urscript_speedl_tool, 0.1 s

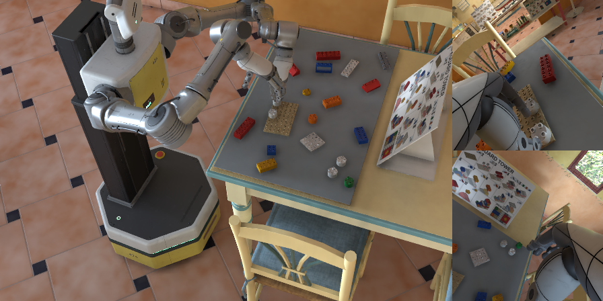R 25 1283 1277, 0 100 0, 91 0 -41, 104, tips 9 -10 133, 25 112 135, 7 113 135, -11 113 131. L 77 1535 1501, 0 100 0, 28 0 96, 21, tips 14 -24 134, 16 -76 135, 7 -47 79, -11 -44 71. Base. Camera 1608, -6 78 63, 100 7 0

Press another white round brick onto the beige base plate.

speedl(in_tool([0.000, 0.000, 0.000, 0.00, 0.00, 0.00]), a=5) # right
rq_move(0) # right
set_thumb([0.000, 0.000, 0.000]) # right
set_index([0.000, 0.000, 0.000]) # right
set_middle([0.000, 0.000, 0.000]) # right
set_ring([0.000, 0.000, 0.000]) # right
speedl(in_tool([-0.087, -0.074, -0.001, 0.01, 0.00, -0.22]), a=5) # left
rq_move(189) # left
set_thumb([-0.005, 0.025, 0.000]) # left
set_index([0.001, -0.028, 0.000]) # left
set_middle([0.000, 0.000, 0.000]) # left
set_ring([0.000, 0.000, 0.000]) # left
set_base([0.000, 0.000, 0.00])
